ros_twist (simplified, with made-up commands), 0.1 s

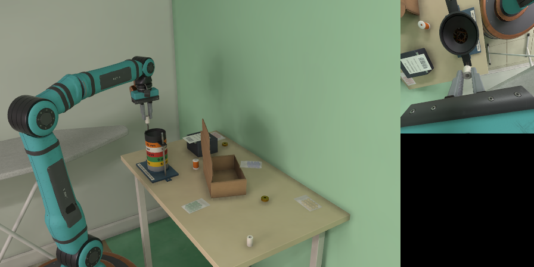R 502 180 233, 0 0 -100, -99 13 0, 19. Camera -273 -1287 870, 54 74 -41, 80 -60 -3

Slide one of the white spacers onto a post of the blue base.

twist: {linear: {x: 0.001, y: 0.001, z: -0.074}, angular: {x: 0.00, y: 0.00, z: 0.00}}
gripper: {position: 0.013}
